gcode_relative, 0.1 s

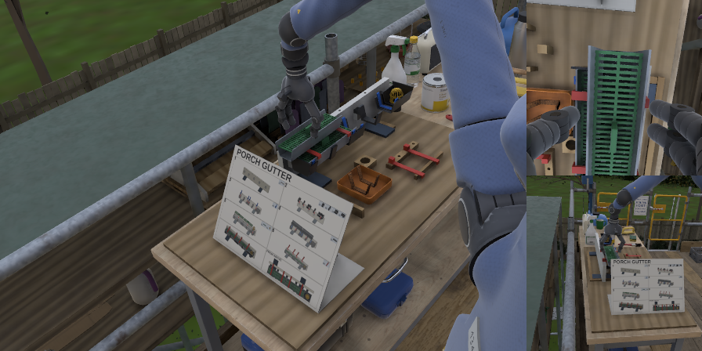R 455 -899 232, 0 0 -100, 77 -64 1, 81, tips 0 -52 177, 15 51 178, -15 52 179. Base. Camera 348 389 1050, 15 -78 -61, -99 -9 -13

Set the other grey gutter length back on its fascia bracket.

G91 G1 X0.0 Y-0.8 Z-6.0 A0.0 B0.0 C0.0 S81.1
